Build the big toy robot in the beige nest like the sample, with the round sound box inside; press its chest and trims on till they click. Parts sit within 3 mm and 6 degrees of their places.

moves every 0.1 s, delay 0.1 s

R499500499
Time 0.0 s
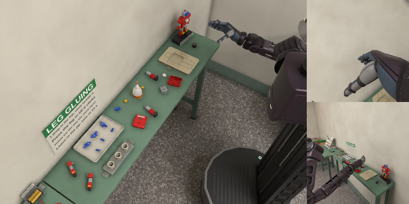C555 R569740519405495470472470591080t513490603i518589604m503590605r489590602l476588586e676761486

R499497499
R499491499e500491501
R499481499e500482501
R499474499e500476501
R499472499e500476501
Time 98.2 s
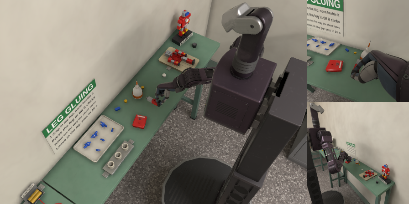C555 R507786459469587461422500562002t513527604i514546605m506537556r492535550l482534545e605757480

B497450501
B497444500
B497440500
B497439501
B497439501
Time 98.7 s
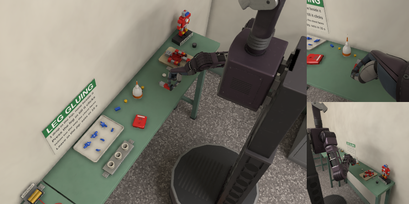C555 R523786484469587461421500562002t513527604i514546605m506537556r492535550l482534545e620757505

R499500499 B497441500
B498445500
B498450501
B498458501
B498466500
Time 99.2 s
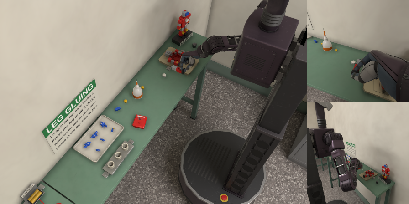C555 R537786508469587461421500562002t513527604i514546605m506537556r492535550l482534545e634757529

B499476500
B499486500
hold
hold
hold
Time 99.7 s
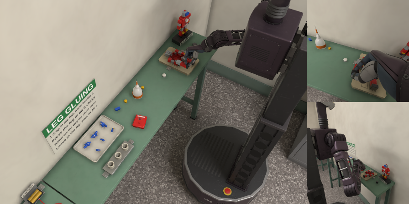C555 R540786513469587461421500562002t513527604i514546605m506537556r492535550l482534545e638757535

hold
hold
R503501505500499500500
R506503510500498500500
R511508518500497500500
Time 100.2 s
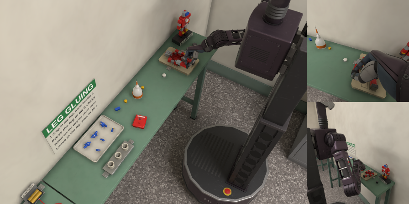C555 R542787515469587460420500561002t513527604i514546605m506537556r492535550l482534545e639756537

R514513523499496500500
R513515521
R508513514500498500500
R503508505
hold
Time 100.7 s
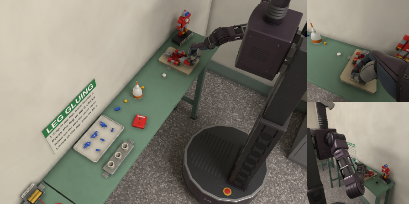C555 R547792523471586459418500557002t513527604i514546605m506537556r492535550l482534545e645749543

hold
hold
Rt501504499i500495498m500500501
hold
hold
hold
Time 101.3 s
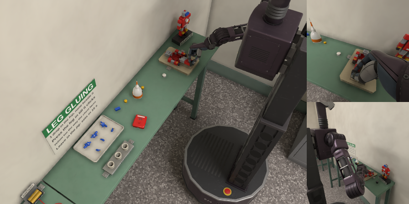C555 R547793523471586459418500557002t513527604i514546605m506537556r492535550l482534545e645749543

hold
R499501499501500500500
R499502499503501501500
R500504499
R500505499502501502500
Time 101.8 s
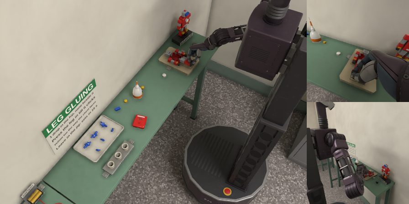C555 R546793523470587461418498558002t513527604i514546605m506537557r492535550l482534545e645750541

R500506499502500501500
R499506499502500501500
R499506499
R499506499
R500504499
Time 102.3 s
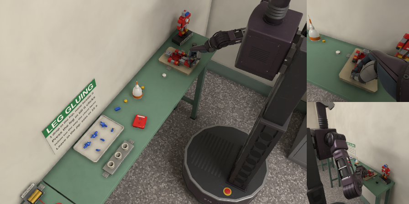C555 R546796523468587463419495558002t513527604i514546605m506537557r492535550l482534545e646751539

hold
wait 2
Rt500502499i500498499
Rt499500500i500499500
Rt500498500i500502500
Rt500496500i499504500
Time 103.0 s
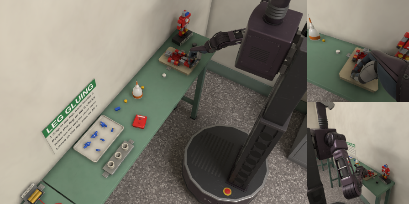C555 R546797523469587463419495558003t513526604i514547605m506537557r492535550l482534545e646751539

Rt501496500i500504500
Rt500498500i499506500m500500501r500500501l500500501
Rt500501500m500499503r500499502
Ri499504500r500498503
R500500499i500502500m500499503l500500501
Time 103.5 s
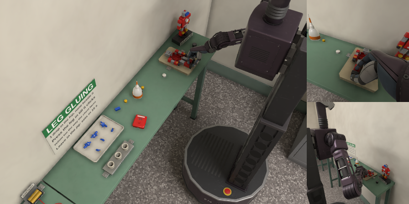C555 R546797523469587463419495558009t513523604i513553605m506536559r492534551l482534546e646751539

R501500498m500500502r500500502l500500501
Rt499500500r500500502l500500501
Rm500501501l500500501
R500501499m500501501l500500501
Rr500501502l501499503
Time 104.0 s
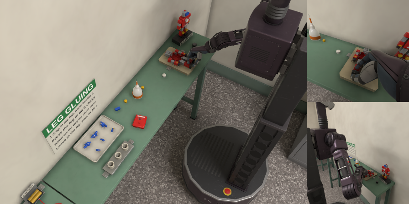C555 R547797523468587463419495558009t513524604i513554605m506536561r492533554l482534547e646751539

hold
R499499499l500500501
R500494499l500500501
R500489502500501500500t500494500i500507500
R504487512500506500500t500490500i500511500
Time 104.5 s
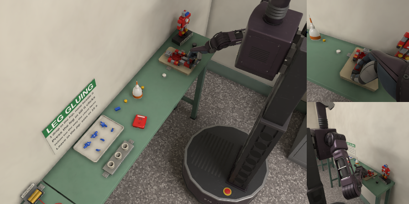C555 R547795522468587463419495558009t512524604i513555605m506537562r492534556l482533550e646751539

R508487523499511500500
R514490534499516500500t500494500
R516493541498519500500e518488501
R517498544498520500500
R517501545498521500500
